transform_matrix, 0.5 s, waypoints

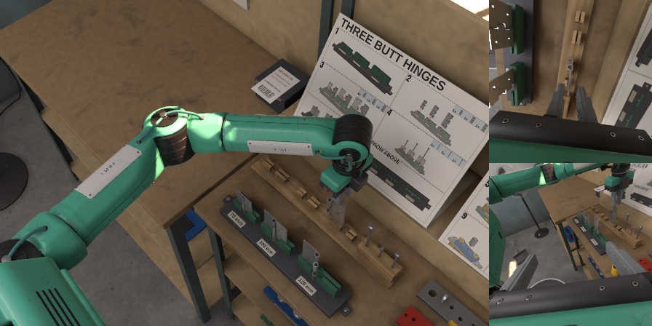R 374 -252 315, 22 90 -38, 96 -26 -5, 110. L 695 71 158, -1 0 -100, 100 5 -1, 20. Base. Camera 174 -311 1227, 32 46 -83, 77 -64 -5
right matrix: 0.141 0.965 0.222 0.374 0.359 -0.259 0.897 -0.252 0.923 -0.047 -0.383 0.315; gripper: 0.110
left matrix: -0.046 0.999 -0.005 0.695 0.999 0.046 0.001 0.071 0.001 -0.005 -1.000 0.158; gripper: 0.020
base: 0.000 0.000 0.000

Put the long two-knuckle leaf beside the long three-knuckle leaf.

left matrix: -0.046 0.999 -0.005 0.696 0.999 0.046 0.001 0.072 0.001 -0.005 -1.000 0.125
